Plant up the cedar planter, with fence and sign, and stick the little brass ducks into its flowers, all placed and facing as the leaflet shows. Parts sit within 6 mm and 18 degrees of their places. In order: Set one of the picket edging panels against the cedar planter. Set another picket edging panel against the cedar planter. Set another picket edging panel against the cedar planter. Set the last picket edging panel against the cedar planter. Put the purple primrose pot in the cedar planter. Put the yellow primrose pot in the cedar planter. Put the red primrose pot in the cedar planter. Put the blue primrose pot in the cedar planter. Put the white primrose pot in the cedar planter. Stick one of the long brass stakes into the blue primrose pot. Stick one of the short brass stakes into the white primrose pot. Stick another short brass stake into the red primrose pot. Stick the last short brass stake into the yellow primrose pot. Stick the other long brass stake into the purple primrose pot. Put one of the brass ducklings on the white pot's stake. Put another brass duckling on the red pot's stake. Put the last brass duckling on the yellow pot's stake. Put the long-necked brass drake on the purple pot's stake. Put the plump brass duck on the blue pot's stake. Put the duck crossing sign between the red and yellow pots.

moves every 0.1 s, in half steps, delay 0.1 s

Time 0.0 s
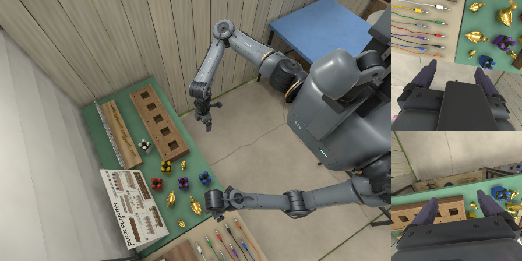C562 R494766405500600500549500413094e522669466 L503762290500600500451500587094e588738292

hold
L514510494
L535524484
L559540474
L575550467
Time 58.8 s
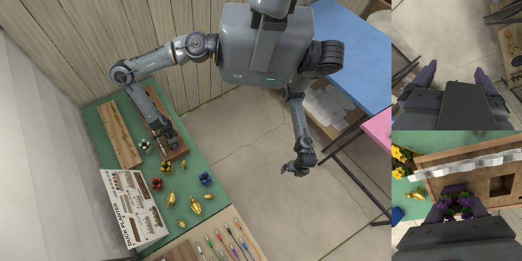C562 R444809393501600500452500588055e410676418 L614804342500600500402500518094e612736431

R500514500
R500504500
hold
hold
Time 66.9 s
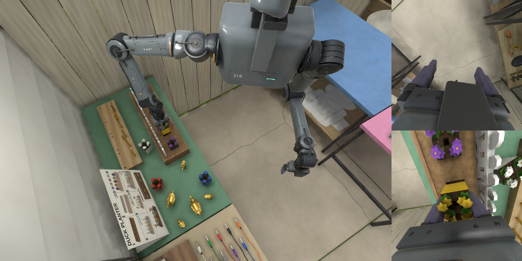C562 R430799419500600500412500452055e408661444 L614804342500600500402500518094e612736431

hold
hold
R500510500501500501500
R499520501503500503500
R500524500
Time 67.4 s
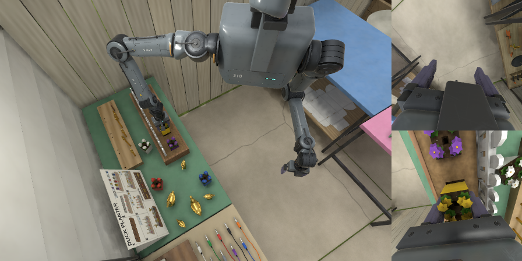C562 R430801419499600501412500452055e408663442 L614804342500600500402500518094e612736431

R500522500
R500530500e501522482
R500538500e503530477
R501536501e504532476
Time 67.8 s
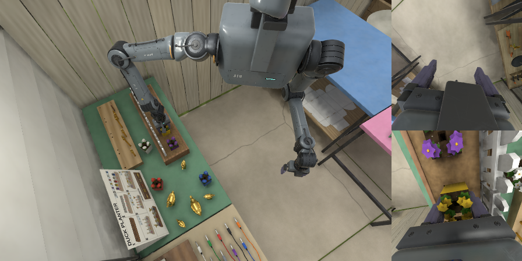C562 R430808419499600501412500452055e408668436 L614804342500600500402500518094e612736431

R499528499
R499516501
hold
hold
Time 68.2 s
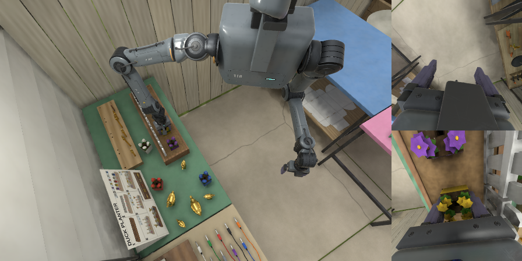C562 R430812419499600501412499452055e408671434 L614804342500600500402500518094e612736431

R501504501501500499516
hold
hold
hold
hold
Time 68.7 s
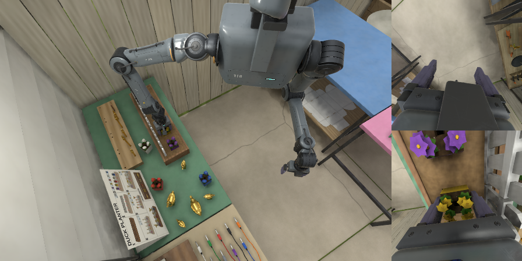C562 R430812419499600502412500452071e408671434 L614804342500600500402500518094e612736431

hold
R500494500
R499470499
R499444499
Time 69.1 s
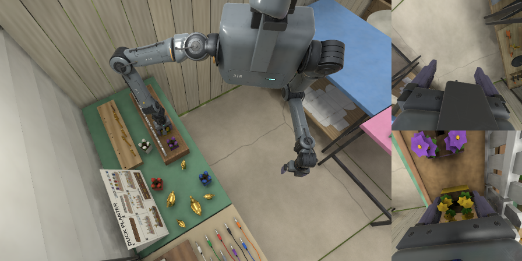C562 R430809418499600502412500452071e408669436 L615804342500600500402500518094e612736431

R500418500
R500404494500500500506
R497410475500504500500
R495426451500508500500
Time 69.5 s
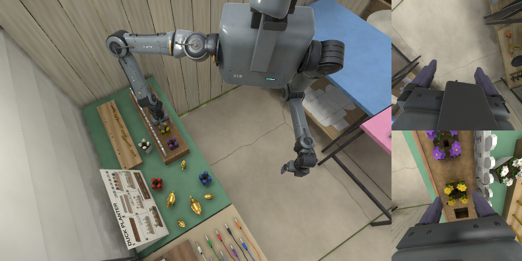C562 R430790416499600501412500453071e409656449 L614804342500600500402500518094e612736431

R495458422500512500500
R495488402500516500500
R493500390500518500500
R492500391500518500500
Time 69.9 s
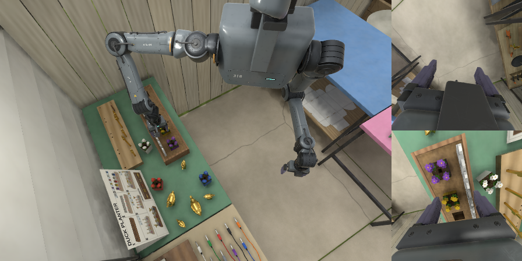C562 R428785396500600501407500463077e408660442 L614804342500600500402500518094e612736431

R492500394500516500500
R493500395500516500500
R492500394499518501500e506528422
R492504394499518501500e510524418
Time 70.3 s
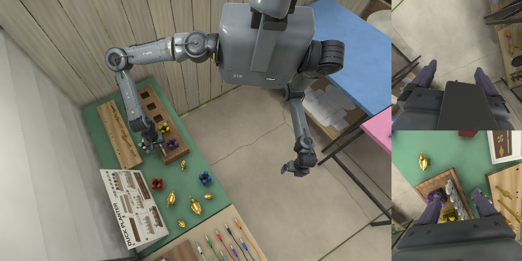C562 R426785373500600501403500476077e408667425 L614804342500600500402500518094e612736431

R492516397500516500500e516528415
R492530400500516500500e523534416
R492538403497516500500e530536415
R493542407499514501500
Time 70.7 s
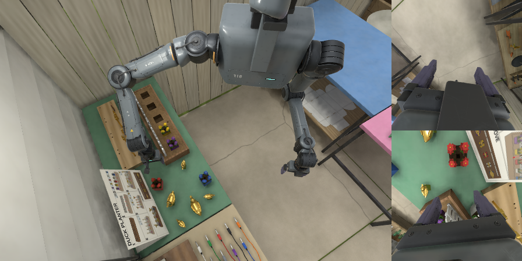C562 R424791350500600500401500488077e413674406 L614804342500600500402500518094e612736431

R493542412499514501500
R495540422499512499500
R495534451500508500500
R497528477
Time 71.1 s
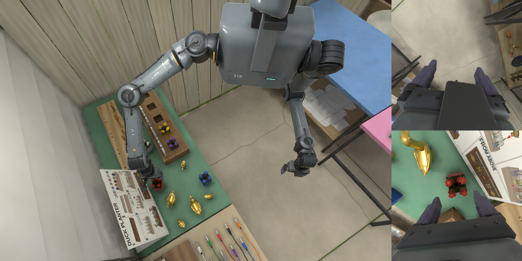C562 R422799334500600500400500497077e422682391 L614804342500600500402500518094e612736431

R499520496
R500512500
hold
hold
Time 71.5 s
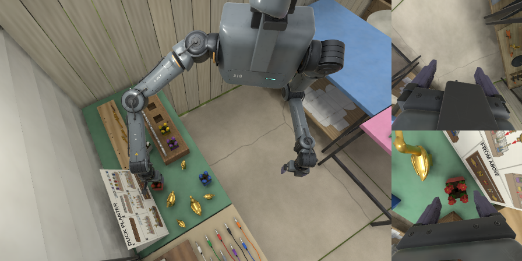C562 R422802333500600500400500497077e424684389 L614804342500600500402500518094e612736431

hold
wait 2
R500522500
R499544501499500499500
R500558503
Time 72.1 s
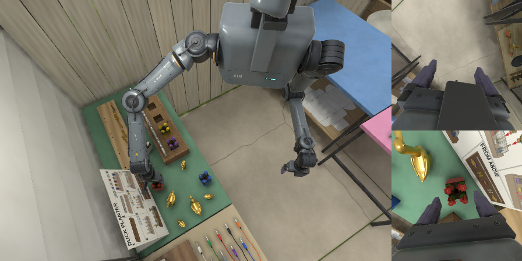C562 R422805333500600500400500497077e426687388 L614804342500600500402500518094e612736431

R500560500499500501460
R501550499499500501460
R500534500500500500460
R497516500
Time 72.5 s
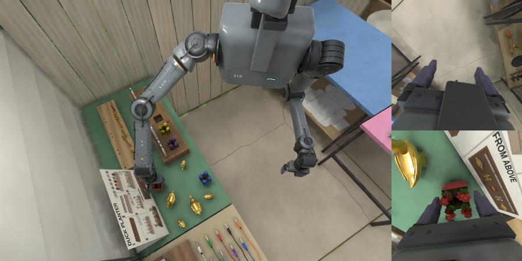C562 R422817333500600500400500497077e432694384 L615804342500600500402500518094e612736431

hold
R500500500500500500460
R500500500500500500490
R500500500500500500490
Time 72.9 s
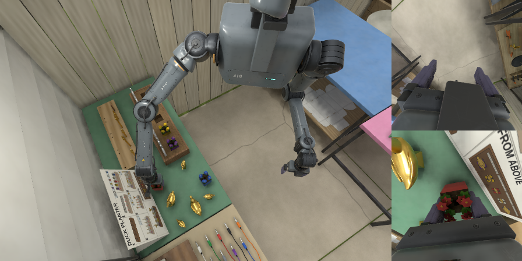C562 R422818333500600500400500497056e433695384 L614804342500600500402500518094e612736431

R500500500500500500490
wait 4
R500472500
R500442506
R495422528500496500500
R494414552500494500500
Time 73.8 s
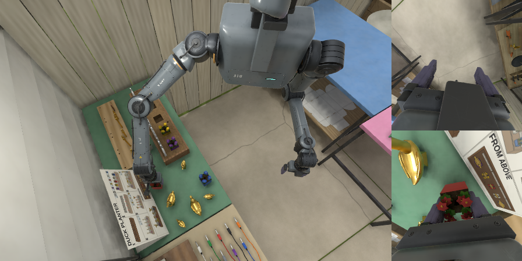C562 R422808336500600499400500496056e424687390 L614804342500600500402500518094e612736431

R495414568500492500500
R495416571501490499500
R497418569501492499500
R497418569501492499500
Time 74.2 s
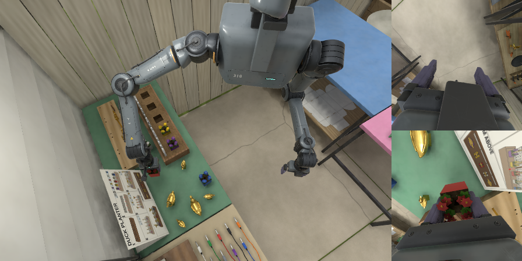C562 R421789351499600499401499490056e412673409 L614804342500600500402500518094e612736431

R495422574501490499500
R492428579501490499500
R493450591500488500500
R493476602500488500500
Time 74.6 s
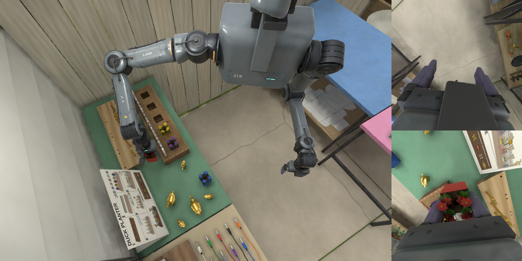C562 R420774369499600499402499482056e407663429 L614804342500600500402500518094e612736431

R494492609501488499500
R493498608501486499500
R493500608500486500500e511464589
R493500608500486500500e518464587
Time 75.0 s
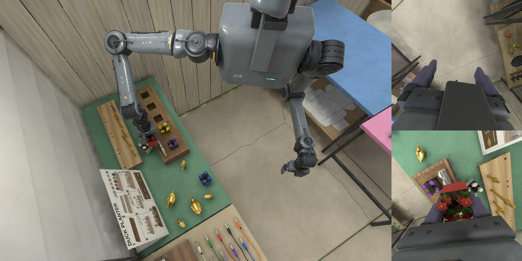C562 R419773393500600500404500472056e409655449 L614804342500600500402500518094e612736431

R493498608500486497500e524462582
R493498608500488497500e528462575
R491500609500488500500e531456569
R493500608500486500500e533460563
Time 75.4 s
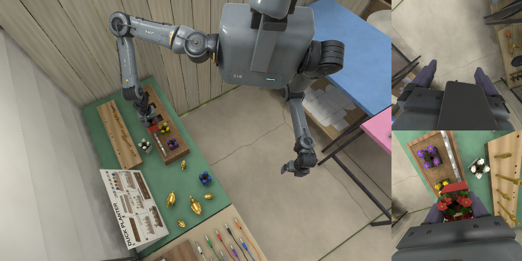C562 R418773417501600499407500462056e415646466 L614804342500600500402500518094e612736431

R493500608500486500500
R494506603500488500500
R494540584500490500500e507496513
R495576557500492500500
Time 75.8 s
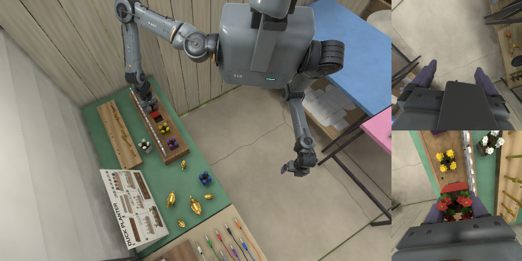C562 R416777439501600500411500454056e420640474 L614804342500600500402500518094e612736431

R498592528e457546430
R499588516e452554403
R500566508e467546423
R501542501e484534451
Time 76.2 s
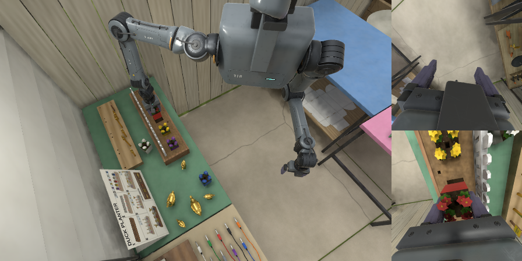C562 R416795444501600500412500452056e411651457 L614804342500600500402500518094e612736431

R500522500e493518470
R500510500e497510486
R500502500e500502494
hold
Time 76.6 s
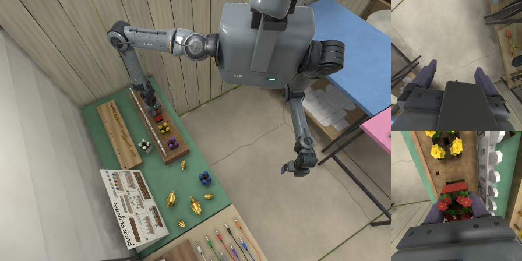C562 R416799444501600500412500452056e410654453 L614804342500600500402500518094e612736431

hold
hold
R499510501
R499520501
R500524500
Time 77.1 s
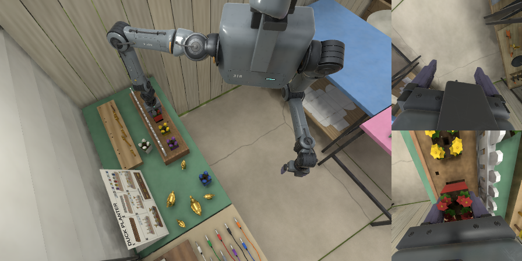C562 R416800444500600500412500452056e409656451 L614804342500600500402500518094e612736431

R500524500
R500530500
R500536500
R500534500
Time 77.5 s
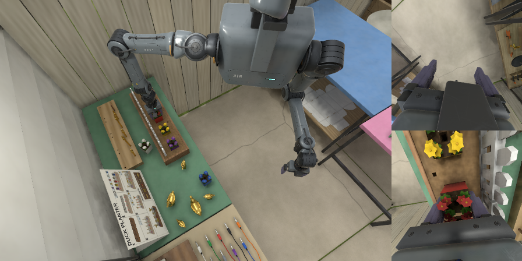C562 R416807444501600500412500452056e408663445 L614804342500600500402500518094e612736431

R500528500e504528487
R500516503
hold
R500502497
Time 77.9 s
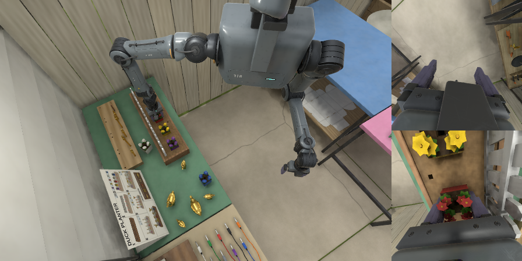C562 R416812444500600500412500452056e408666443 L614804342500600500402500518094e612736431

hold
R500502497499500499516
hold
hold
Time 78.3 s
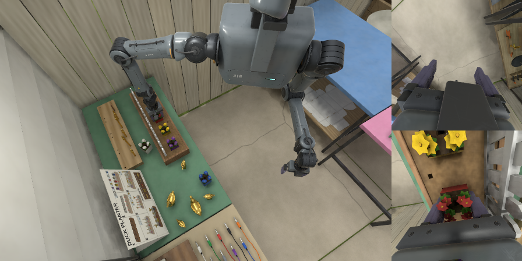C562 R416812444501600500412500452056e408666443 L614804342500600500402500518094e612736431

hold
hold
hold
R500496500
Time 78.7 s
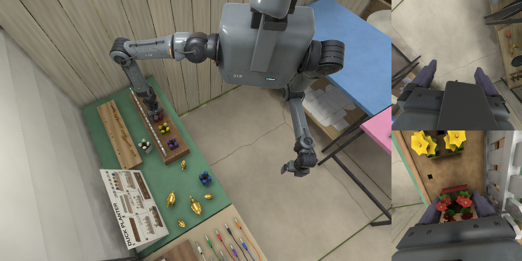C562 R416812444501600499412500452072e409667443 L614804342500600500402500518094e612736431

R500470500
R500440500
R497414500
R501402496500500500506
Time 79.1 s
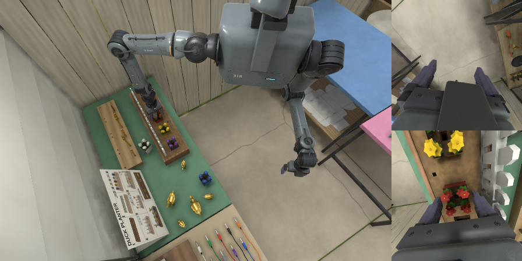C562 R416800444501600499412500452072e409655449 L614804342500600500402500518094e612736431

R518412476
R538432453500498500500
R554464430
R563492416
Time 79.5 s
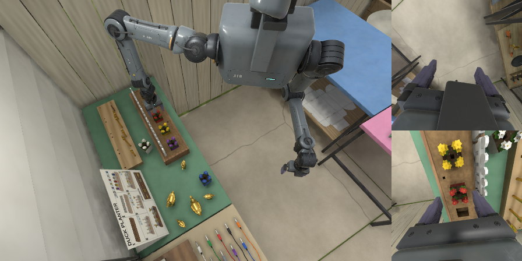C562 R423785435500600499413500451078e411643455 L614804342500600500402500518094e612736431

R567506412500498500500
R568510413
R565514413500498500500
R565514413
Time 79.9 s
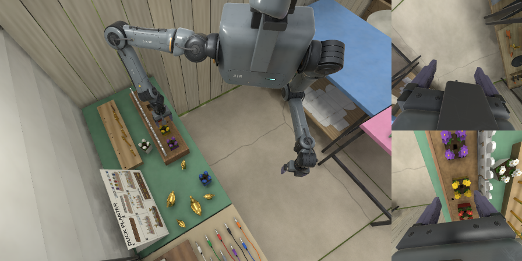C562 R437787415500600499413500450078e408654447 L614804342500600500402500518094e612736431

R567514412
R565514413500498500500
R565512413
R567512414e512566414
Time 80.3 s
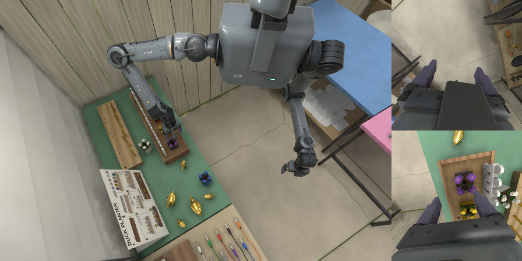C562 R452790395500600499414500449078e408670433 L614804342500600500402500518094e612736431

R565514413500498500500
R564514412
R567514414
R567512414500498500500
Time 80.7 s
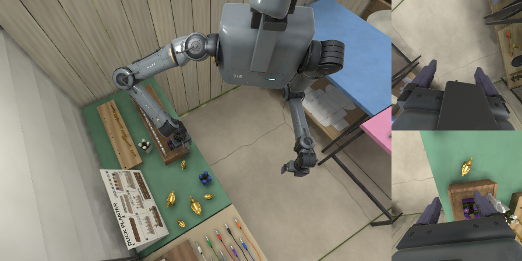C562 R466793376500600499414500448078e414683413 L614804342500600500402500518094e612736432

R567512414
R567512414
R567514414500498500500
R564514414
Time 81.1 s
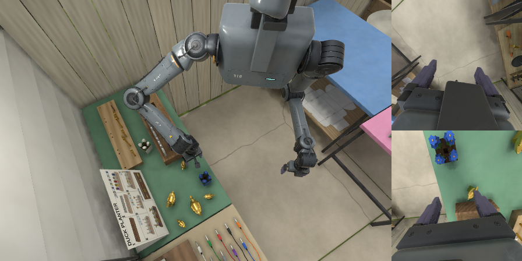C562 R481796356500600499415500447078e425693394 L614804342500600500402500518094e612736431

R563512419500498500500
R557514427
R538520450
R517522477
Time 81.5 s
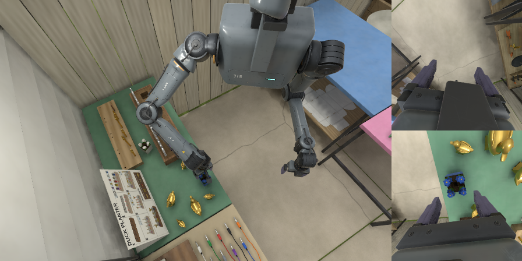C562 R493799341500600500416500446078e438698381 L615804342500600500402500518094e612736431

R504518493500500500500
R501512499
hold
hold
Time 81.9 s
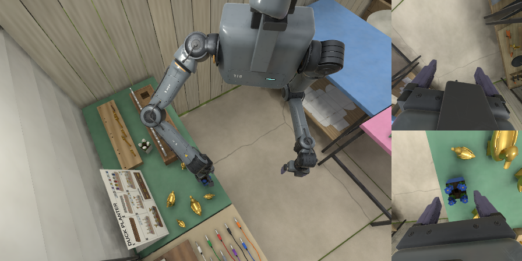C562 R493802340500600500416500446078e440700380 L614804342500600500402500518094e612736431

hold
hold
R500522500
R499546501
R501558501
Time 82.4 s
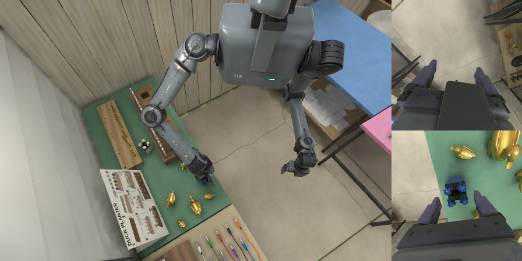C562 R493807340500600500416500446078e442702380 L614804342500600500402500518094e612736431

R500560500500500500460
R500550500500500500460
R500534500500500500460
R500516500499500501460
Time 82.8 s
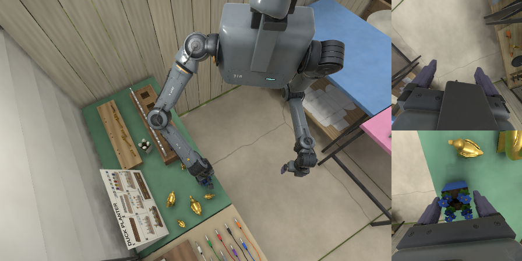C562 R493818340500600500416500446061e446706380 L614804342500600500402500518094e612736431

R500504500499498501460
R499502499500500500490
R499502499500500500490
R500500500500500500490
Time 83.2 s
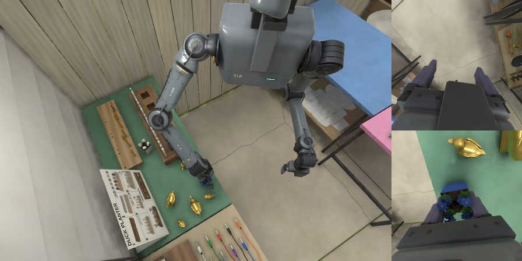C562 R493818340500600500416500446056e447706380 L614804342500600500402500518094e612736431

hold
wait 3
R497472503
R492446509
R472438534
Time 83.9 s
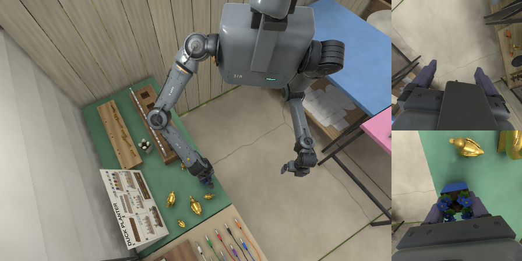C562 R492812341500600500416500446056e443704381 L615804342500600500402500518094e612736431

R454442564e427460543
R446444578500502500500e421456555
R444446577
R446446578
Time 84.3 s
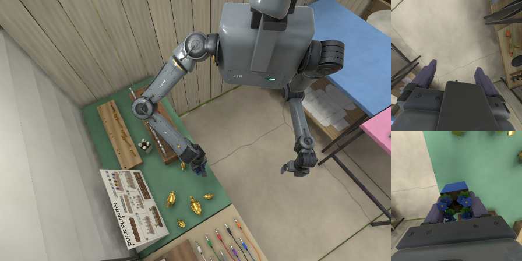C562 R481800357500600499415500447056e427695393 L614804342500600500402500518094e612736431

R446446578
R446448578
R446448578
R443452581500502500500
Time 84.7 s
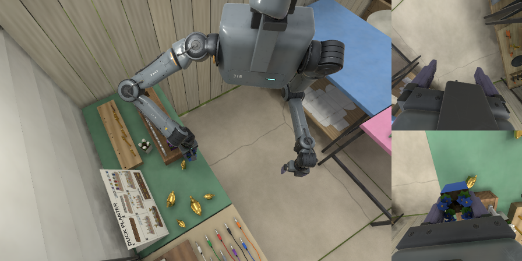C562 R470788374500600500415500447056e414683410 L614804342500600500402500518094e612736431

R442462583
R439476586
R439490586
R437498590
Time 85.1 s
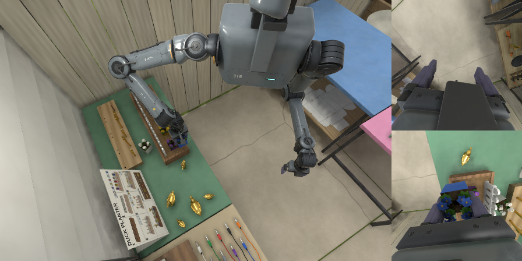C562 R456782393500600499415500448056e408669432 L614804342500600500402500518094e612736431

R437500590500502500500
R437498590
R437498590
R437500590
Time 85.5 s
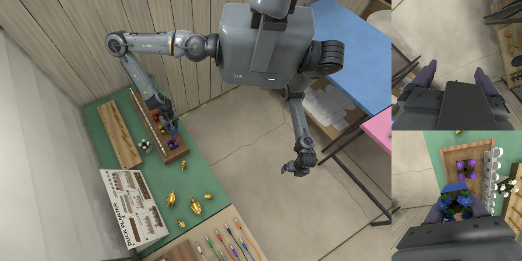C562 R443782414500600499414500448056e409653448 L614804342500600500402500518094e612736431

R437500590500502500500
R437498590e518450545
R435498590
R437500590500502500500
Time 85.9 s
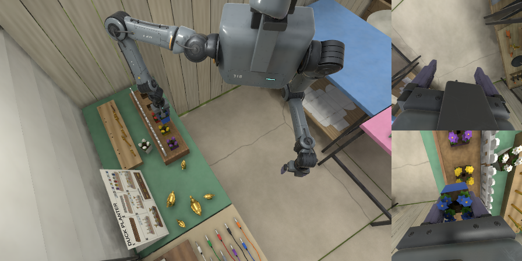C562 R429782434500600499414500449056e412642458 L614804342500600500402500518094e612736431

R439500591
R439498588
R436500588
R437504590500502500500e501500504
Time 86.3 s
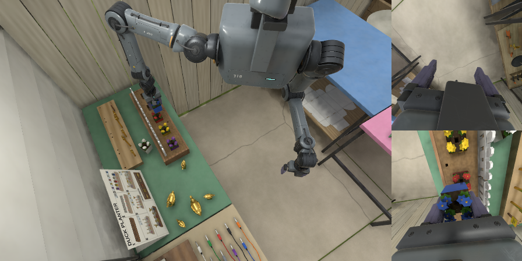C562 R415782454500600500414500450056e414637460 L614804342500600500402500518094e612736431

R437508590e500508506
R439516588e490528487
R439524586501502501500e480546463
R439528586e477564452
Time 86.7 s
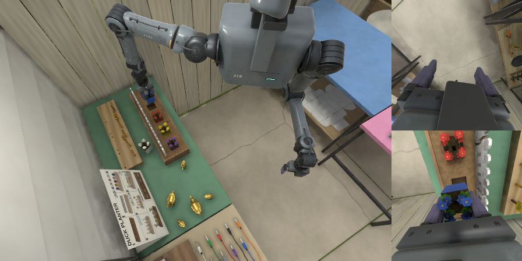C562 R402786474500600500413500451056e412643457 L614804342500600500402500518094e612736431

R440530587e481586456
R446534581
R454538567
R472538540e508580500
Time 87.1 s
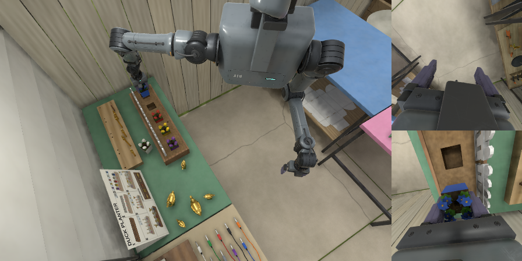C562 R390793491500600500413500451056e409664449 L614804342500600500402500518094e612736431

R490534516e509548508
R497522509501502501500e504526510
R497514500e503512506
hold
